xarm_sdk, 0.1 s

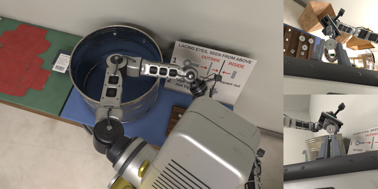R 415 -87 218, 10 86 50, 99 -12 0, 6. L 425 -12 262, -10 -86 -50, -80 -23 55, 31. Base. Camera -7 46 1117, 32 25 -91, 64 -77 1
right.set_servo_cartesian([415.4, -87.2, 217.5, 0.3, -59.8, -97.1])
right.set_gripper_position(46)
left.set_servo_cartesian([424.9, -12.0, 261.8, 132.1, -41.7, -37.9])
left.set_gripper_position(238)
base.move(0.0, 0.0, 0.0)

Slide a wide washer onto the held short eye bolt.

right.set_gripper_position(2)
left.set_servo_cartesian([423.1, -25.7, 253.4, 132.2, -41.4, -37.9])
left.set_gripper_position(161)
base.move(-0.1, 0.0, 0.0)
